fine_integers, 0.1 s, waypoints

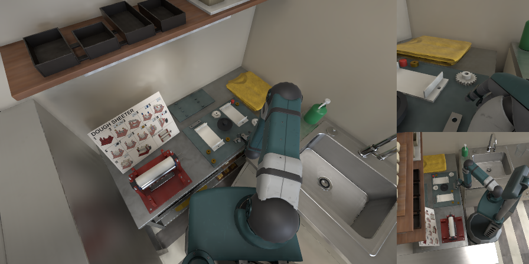R 547 -95 58, 48 36 -80, 59 -81 0, 68, tips 15 -10 123, 15 103 124, 7 44 74. Base. Camera 8 173 971, 53 1 -85, 1 -100 0
54732,-9519,5838,-26666,-8730,-8896,6842,1467,-983,12342,1501,10348,12445,667,4369,7394,0,0,0

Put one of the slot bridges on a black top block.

55115,-9164,4449,-26755,-8936,-8894,6850,1479,-988,12340,1506,10366,12457,662,4366,7370,0,0,0
